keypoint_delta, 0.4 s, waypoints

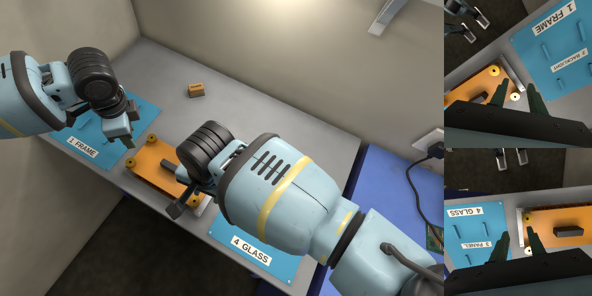R -9 538 161, -1 100 -1, -92 0 38, 36. L -205 538 306, 1 100 0, -26 0 97, 39. Base. Camera 624, 4 89 46, 100 -4 0

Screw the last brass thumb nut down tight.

R516499509497500549504498450 L493499487461501465539500533 B500500500
